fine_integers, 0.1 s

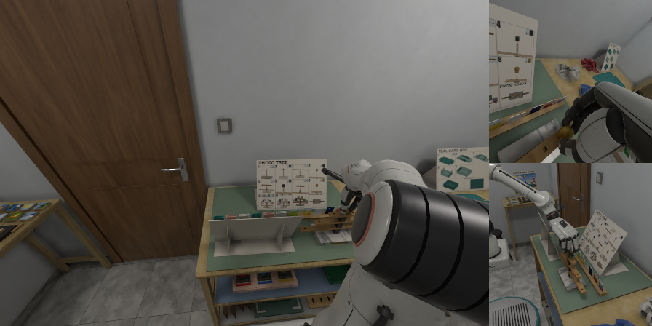R 502 -362 202, 0 1 -100, 50 -87 -1, 19, tips 22 44 176, 34 86 178, 8 83 177, -14 57 89, -30 57 80. Base. Camera 30 147 775, 84 -8 -53, -9 -100 0
50226,-36232,20225,-30276,-8058,29,1883,2171,4442,17649,3374,8607,17762,822,8305,17668,-1417,5716,8901,-3003,5681,8026,0,0,0

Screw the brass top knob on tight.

50185,-36261,20259,-30784,-5791,26,349,2271,6142,17149,3273,7812,17566,838,7830,17479,-1418,5816,8501,-2903,5781,7726,1,-6,-1
